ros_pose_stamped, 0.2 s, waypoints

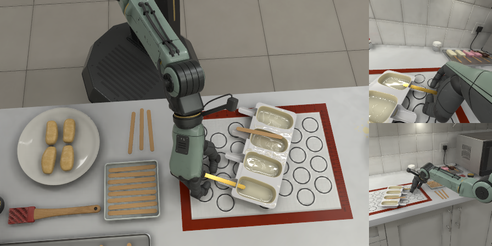R 369 692 2, -13 45 -88, 96 30 1, 9, tips 22 36 128, 24 76 130, 8 53 89, -13 48 80. Camera 568 782 865, -29 -25 -93, -66 75 0
pose: {position: {x: 0.3694, y: 0.6920, z: 0.0024}, orientation: {x: -0.575, y: -0.782, z: -0.147, w: 0.190}}
gripper: {position: 0.0094}
thumb: {thumb_x: 0.0222, thumb_y: 0.0360, thumb_z: 0.1284}
index: {index_x: 0.0238, index_y: 0.0764, index_z: 0.1304}
middle: {middle_x: 0.0078, middle_y: 0.0525, middle_z: 0.0894}
ring: {ring_x: -0.0135, ring_y: 0.0483, ring_z: 0.0798}

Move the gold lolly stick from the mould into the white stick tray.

pose: {position: {x: 0.3694, y: 0.6922, z: 0.0022}, orientation: {x: -0.575, y: -0.782, z: -0.148, w: 0.191}}
gripper: {position: 0.0078}
thumb: {thumb_x: 0.0222, thumb_y: 0.0380, thumb_z: 0.1284}
index: {index_x: 0.0238, index_y: 0.0744, index_z: 0.1304}
middle: {middle_x: 0.0078, middle_y: 0.0525, middle_z: 0.0896}
ring: {ring_x: -0.0135, ring_y: 0.0483, ring_z: 0.0799}
